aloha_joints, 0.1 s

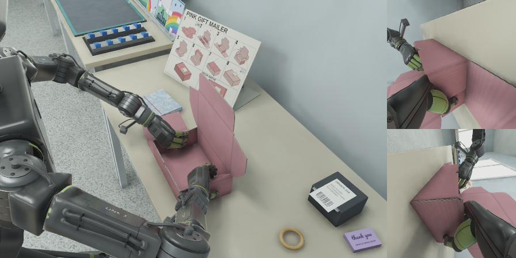R joints 77 47 -121 103 -59 -17 86, 506 -105 853, 72 14 -68, 1 98 21, 40, tips 15 21 124, 21 80 125, 3 72 125, -13 72 122, -27 75 109. L joints 40 49 -71 106 30 -26 -49, 510 130 842, 84 4 -54, 10 97 21, 0, tips 17 -40 124, 25 -54 127, 5 -51 124, -12 -49 120, -28 -49 109. Torso joints 456. Base. Camera 149 -746 1733, 32 68 -66, 90 -43 -1
[0.704, 0.857, -1.246, 1.853, 0.519, -0.458, -0.863, 0.00, 0.017, -0.040, 0.124, 0.025, -0.054, 0.127, 0.005, -0.051, 0.124, -0.012, -0.049, 0.120, -0.028, -0.049, 0.109, 1.344, 0.820, -2.104, 1.789, -1.037, -0.290, 1.494, 0.42, 0.015, 0.021, 0.124, 0.021, 0.080, 0.125, 0.003, 0.072, 0.125, -0.013, 0.072, 0.122, -0.027, 0.075, 0.109, 0.456, 0.000, 0.000, 0.000]

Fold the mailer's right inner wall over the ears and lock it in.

[0.725, 0.859, -1.271, 1.835, 0.551, -0.442, -0.884, 0.00, 0.020, -0.068, 0.111, 0.019, -0.034, 0.118, 0.005, -0.046, 0.122, -0.012, -0.049, 0.120, -0.028, -0.050, 0.109, 1.328, 0.828, -2.088, 1.780, -1.063, -0.278, 1.510, 0.33, 0.015, 0.026, 0.124, 0.021, 0.075, 0.125, 0.004, 0.068, 0.125, -0.013, 0.069, 0.122, -0.027, 0.072, 0.109, 0.456, 0.000, 0.000, 0.000]
